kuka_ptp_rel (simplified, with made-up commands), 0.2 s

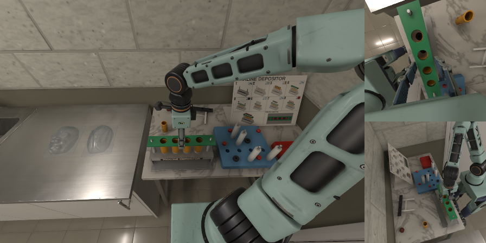R joints 61 30 99 129 -35 62 -31, 332 125 178, 0 0 -100, 100 -1 0, 57. Torso joints 411. Base. Camera -1 132 647, 68 -2 -74, -3 -100 0

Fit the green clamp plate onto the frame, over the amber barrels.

GRIP(62.7)
